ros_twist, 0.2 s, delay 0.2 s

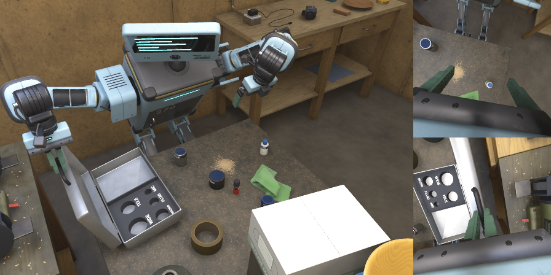R 472 -527 264, 17 0 -98, 0 -100 0, 10. L 464 133 263, -42 -1 -91, -1 100 -1, 110. Base. Camera 1248 -505 930, -66 39 -65, 51 86 0

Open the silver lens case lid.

right_twist: {linear: {x: 0.004, y: 0.027, z: 0.009}, angular: {x: 0.00, y: 0.00, z: 0.00}}
right_gripper: {position: 0.007}
left_twist: {linear: {x: 0.000, y: 0.000, z: 0.000}, angular: {x: 0.00, y: 0.00, z: 0.00}}
left_gripper: {position: 0.110}
cmd_vel: {linear: {x: 0.000, y: 0.000}, angular: {z: 0.00}}
